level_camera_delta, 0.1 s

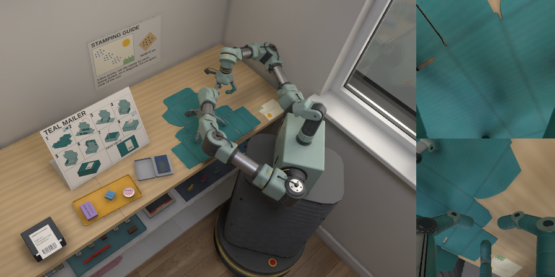R 223 1401 1367, 0 100 0, 68 1 73, 40, tips 0 -28 133, 24 14 132, -24 14 132. L 142 1515 1213, 1 100 -1, -65 1 76, 142, tips 0 109 127, 96 -55 128, -95 -55 128. Base. Camera 2360, 9 79 60, 99 -11 0

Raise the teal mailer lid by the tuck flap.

R493503503500506499500t500501500i500500500m500500500 L499507498499500500500t500495504i497502503m505501503 B500500500
